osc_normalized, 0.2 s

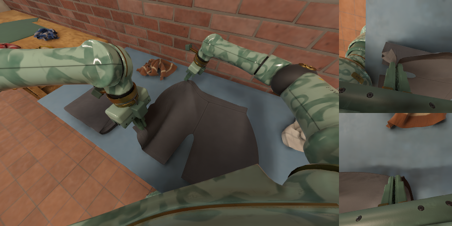R 647 -248 89, 28 29 -91, 71 -70 -1, 3. L 363 24 166, -11 -10 -99, 70 -71 0, 4. Base. Head -15 55. Camera 162 -18 499, 55 -15 -82, -26 -97 0

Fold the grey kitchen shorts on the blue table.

[-0.004, -0.002, 0.006, 0.007, -0.004, 0.001, 0.99, -0.010, -0.014, 0.003, 0.000, 0.000, 0.000, 0.98, 0.000, 0.000, 0.000, 0.000, 0.000]
